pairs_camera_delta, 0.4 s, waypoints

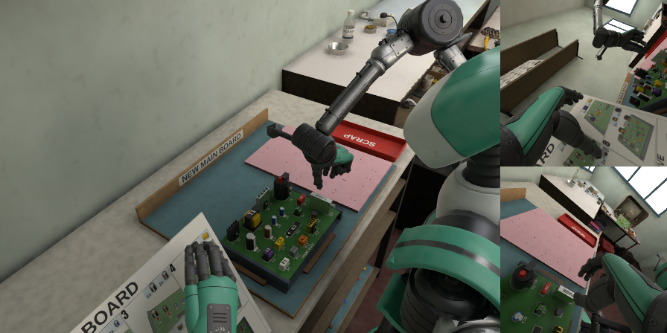R 180 29 937, 6 73 69, 59 -58 56, 32, tips 15 24 124, 24 70 126, 6 71 125, -10 41 65, -22 39 59. L -71 194 630, -37 2 93, -15 98 -8, 96, tips 15 12 123, 21 -106 124, 4 -106 125, -13 -107 122, -28 -104 102. Base. Camera 765, -3 -78 -63

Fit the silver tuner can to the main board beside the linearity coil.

R: position x=+46 y=-58 z=+4 rotation rx=+0.1 ry=+0.1 rz=-0.1 grip=+1 thumb thumb_x=+0 thumb_y=+0 thumb_z=+0 middle middle_x=-1 middle_y=+1 middle_z=+0 ring ring_x=+0 ring_y=-2 ring_z=+1 little little_x=+0 little_y=+0 little_z=-1 | L: position x=+0 y=+0 z=+0 | base forward=+0 left=+0 turn_left=+0.0
